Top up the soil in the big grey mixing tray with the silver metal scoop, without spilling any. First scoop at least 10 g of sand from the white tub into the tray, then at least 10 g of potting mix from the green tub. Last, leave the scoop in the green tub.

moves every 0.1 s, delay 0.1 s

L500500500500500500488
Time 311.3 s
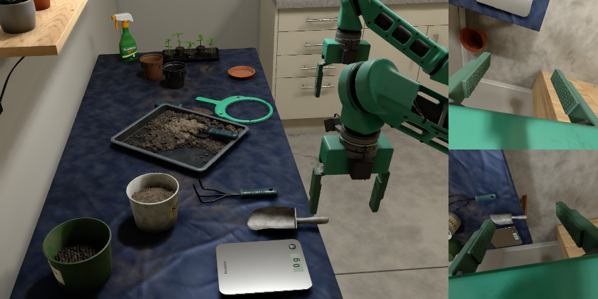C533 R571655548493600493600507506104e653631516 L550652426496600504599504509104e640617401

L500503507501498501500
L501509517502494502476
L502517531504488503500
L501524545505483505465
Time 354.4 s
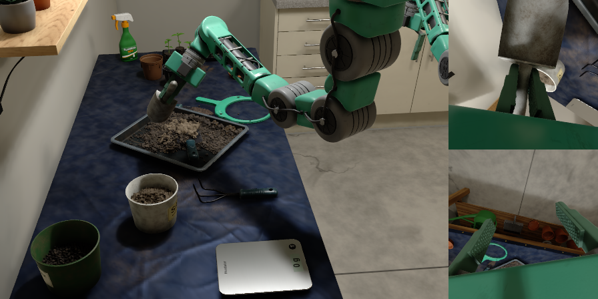C533 R646668655490599502555507417104e659644567 L447671565445576464584552483017e538648513

L493502439520487492500
L493507439518488493500
L495510440517487494500
L498512440517485496500
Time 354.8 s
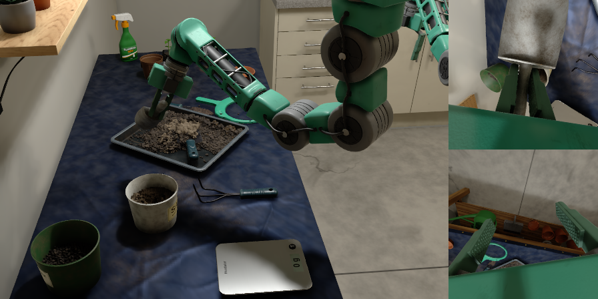C533 R646668655490599502555507417104e659644567 L444673539460590480589543514017e540653498

L501513441516483498500
L505514442515480499500
L507512444514477500500
L508512448513474501500
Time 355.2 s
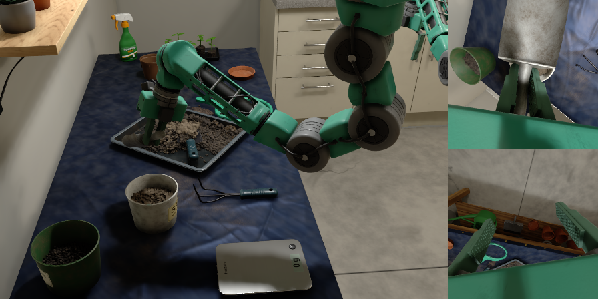C533 R646668655490599502555507417104e659644567 L446679513466594493581533548017e549659487

L508511455511474502500
L507510461510473503500
L506508465509473504500
L504508469508472504500
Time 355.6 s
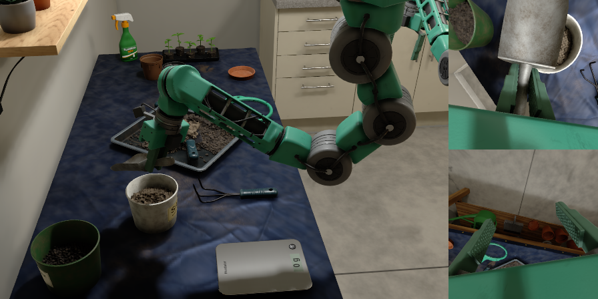C533 R646668655490600502555507417104e659644567 L450683492464593495550524583017e558663483

L502508472506472504500
L498507475505472505500
L495506476505472505500
L492505476505472505500
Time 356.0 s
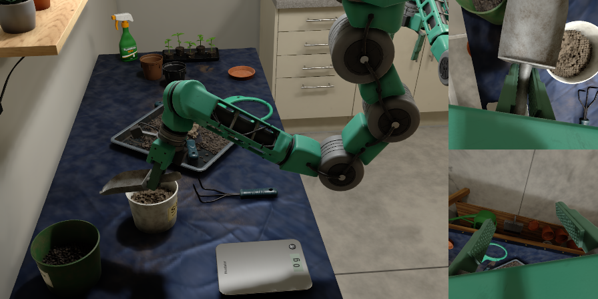C533 R646668655490600502555507417104e659644567 L450687482462592488515518597017e561665482

L490504478504473505500
L490503483502478504500
L492502488501484503500
L496501494500492502500
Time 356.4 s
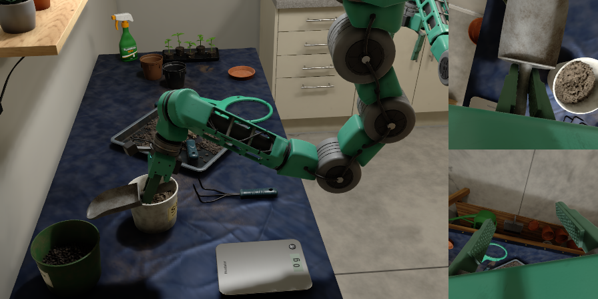C533 R646668655490600502555507417104e659644567 L446688474462590479478513597017e558666482

hold
L500500500
hold
L498499500
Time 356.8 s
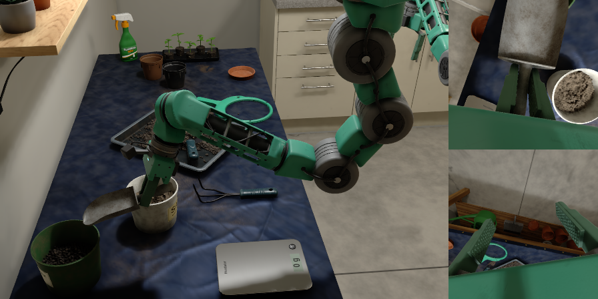C533 R646668655490600502555507417104e659644567 L446689473462590477474513596017e558666482

L493496499501500497500
L485492497503501492500
L475488494504501486500
L469486492505501481500
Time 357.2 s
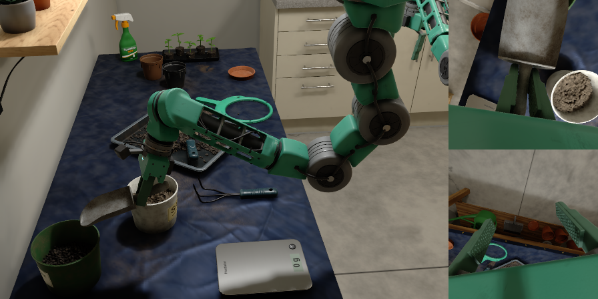C533 R646668655490600502555507417104e659644567 L441687472470593480476512596017e544662482

L472490494506500479500
L478498495507500479500
L482510495506500481500
L482518495505500484500
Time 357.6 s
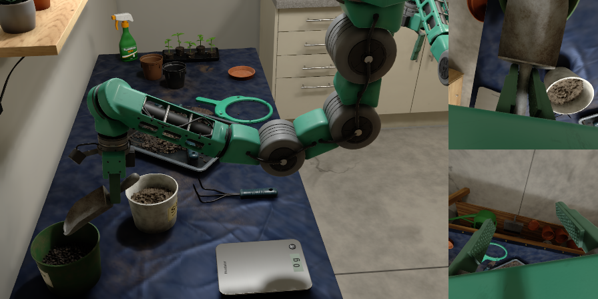C533 R646668655490599502555507417104e659644567 L429685468503600491480510597017e518647480

L483522495503500488500
L484523495502500493500
L486522496501500496500
L487521497
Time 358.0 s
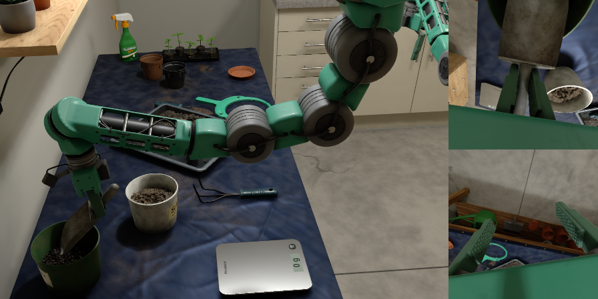C533 R646668655490599502555507417104e659644567 L423693466517598495481508598017e505641477

L488519498
L490517498
L492515498500500502500
L492514498500500503500
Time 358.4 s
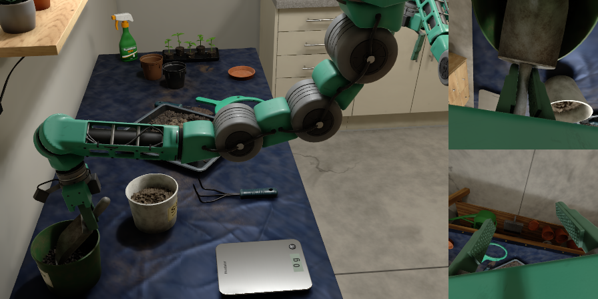C533 R646668655490600502555507417104e659644567 L418701465517598495481508598017e502640477

L494512498499500504500
L495508499499500504500
hold
hold
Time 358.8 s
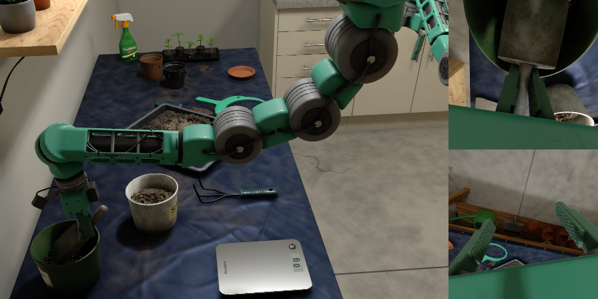C533 R646668655490600502555507417104e659644567 L416705465512599494481509598017e502642477

hold
hold
hold
hold
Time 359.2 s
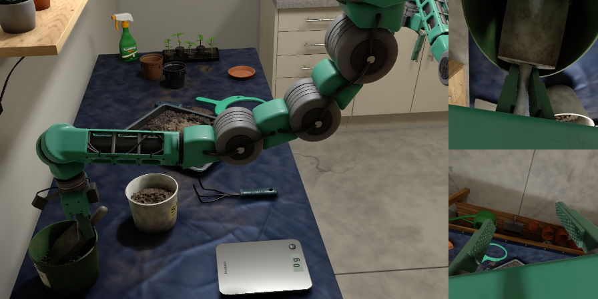C533 R646668655490600502555507417104e659644567 L416705465512599494481509598017e502643477

L500501500500500500519
hold
hold
hold
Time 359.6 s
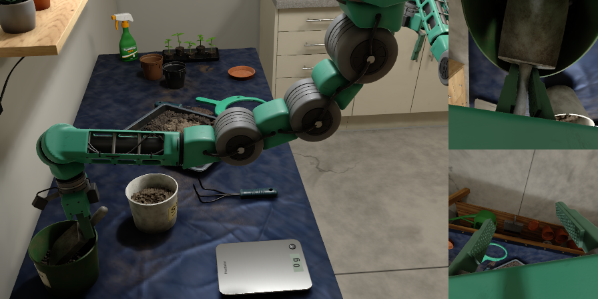C533 R646668655490600502555507417104e659644567 L416705465512599494481509598017e503643477

hold
hold
hold
hold
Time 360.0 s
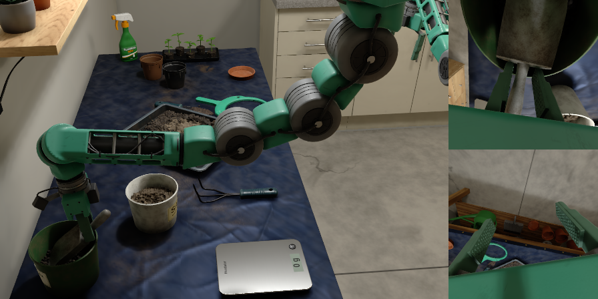C533 R646668655490600502555507417104e659644567 L416705465512599494481509598036e503643477

hold
L498496500
L496489500
L495478500
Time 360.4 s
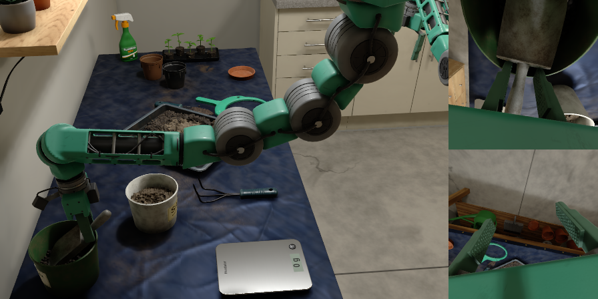C533 R646668655490600502555507417104e659644567 L416704465513599494481509598036e502642477

L495468502500500500512
L503466503499500503500
L516468505499500508524
L529478505499500512500
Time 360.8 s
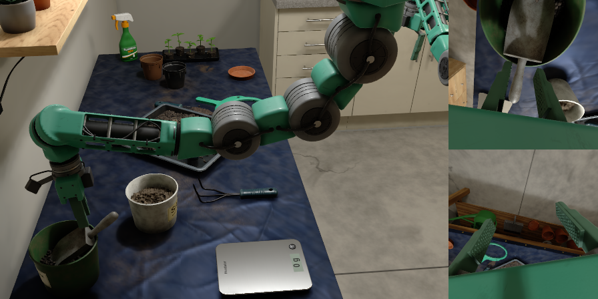C533 R645668655490599502555507417104e659644567 L416691465509599493480509598036e506642478

L534486504499500514500
L536492503499500515532
L538494503499500516500
L539496503498500516527
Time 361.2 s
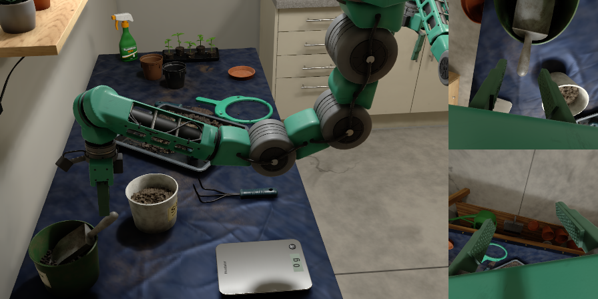C533 R646668655490600502555507417104e659644567 L430685467486599491479506598061e531657480

L532498503498500513500
L521499502499500509500
L509500500e515508501
Le503504500
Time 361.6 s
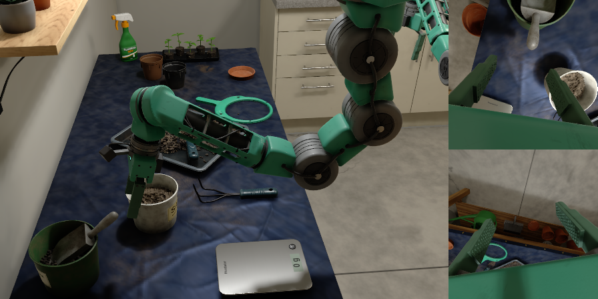C533 R646668655490600502555507417104e659644567 L442684469470595489478504597083e547664481

hold
hold
hold
hold
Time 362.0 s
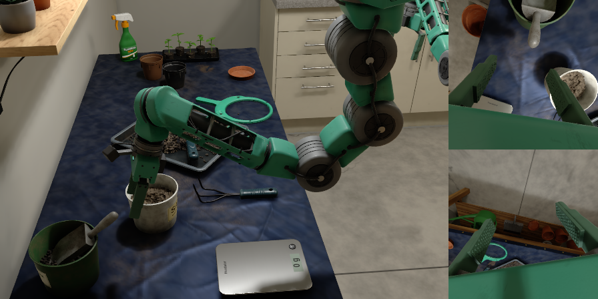C533 R646668655490600502555507417104e659644567 L442684469470595489478504597083e547664481

hold
hold
hold
hold
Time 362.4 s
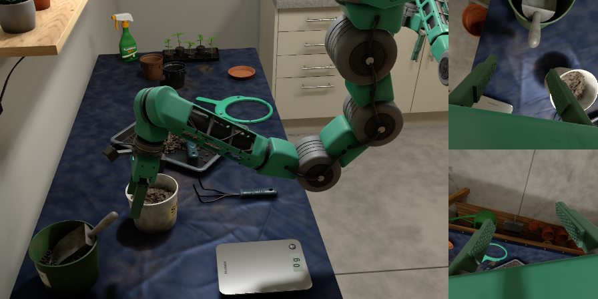C533 R646668655490600502555507417104e659644567 L442684469470595489478504597083e547664481

hold
hold
hold
hold
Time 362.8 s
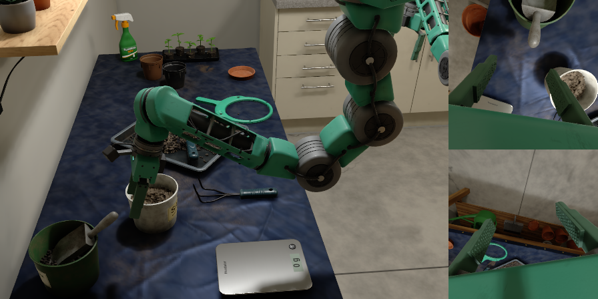C533 R646668655490600502555507417104e659644567 L442684469470595489478504597083e547664481

hold
hold
hold
hold
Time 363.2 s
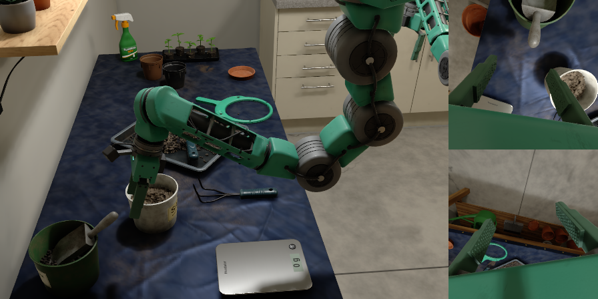C533 R646668655490600502555507417104e659644567 L442684469470595489478504597083e547664481

hold
hold
hold
hold
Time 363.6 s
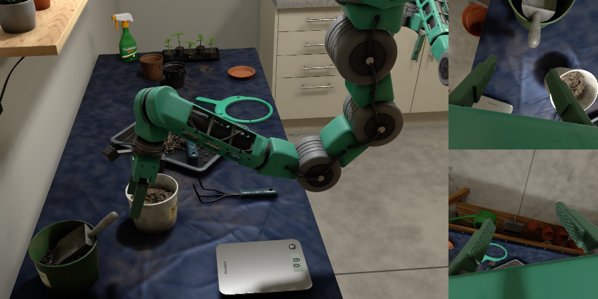C533 R646668655490600502555507417104e659644567 L442684469470595489478504597083e547664481

done
